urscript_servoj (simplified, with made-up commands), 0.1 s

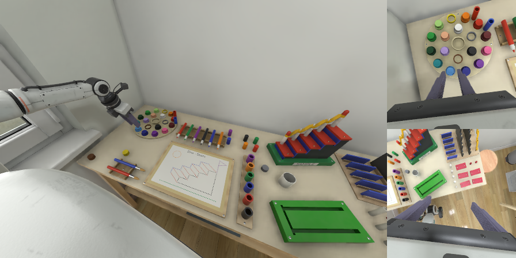R joints 14 109 20 113 -64 105 -137, 329 -419 1107, 17 -4 -98, -26 -97 0, 128. L joints 79 88 -91 87 90 -60 1, 457 578 816, 32 1 -95, 3 -100 0, 37. Torso joints 303. Base. Head 29 43. Camera 143 40 1277, 64 35 -68, 48 -88 0
right: servoj([0.2466, 1.9034, 0.3547, 1.9672, -1.1223, 1.8379, -2.3860])
right: rq_move(0)
left: servoj([1.3822, 1.5317, -1.5838, 1.5170, 1.5637, -1.0451, 0.0229])
left: rq_move(181)
set_torso([0.303])
set_base([0.000, 0.000, 0.0000])
set_head([0.4991, 0.7535])

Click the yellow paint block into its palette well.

right: servoj([0.2476, 1.9026, 0.3545, 1.9676, -1.1226, 1.8384, -2.3859])
left: servoj([1.3639, 1.7065, -1.5798, 1.7676, 1.4853, -0.9632, 0.1837])
set_base([0.000, 0.000, -0.0006])
set_head([0.4972, 0.7535])
